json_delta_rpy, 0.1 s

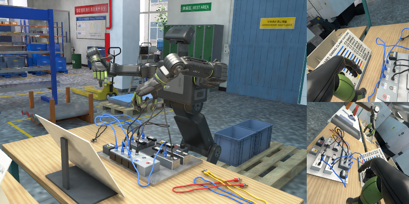R 461 -215 337, 6 18 -98, 28 94 19, 48, tips 15 4 124, 15 90 125, 7 44 74, -10 40 66, -21 39 59. L 602 300 329, -16 -17 -97, -71 70 0, 35, tips 15 -22 124, 23 -72 125, 7 -72 125, -10 -40 66, -22 -39 60. Base. Camera 1359 1123 612, -68 -70 -23, -72 69 3

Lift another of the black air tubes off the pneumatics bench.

{"right": {"position": {"x": -6.4, "y": -8.4, "z": -10.8}, "rotation": {"roll": -0.7, "pitch": 0.1, "yaw": 2.6}, "grip": 0.39, "thumb": {"thumb_x": 1.0, "thumb_y": 7.0, "thumb_z": -7.0}, "index": {"index_x": 1.0, "index_y": -9.0, "index_z": -14.0}}}
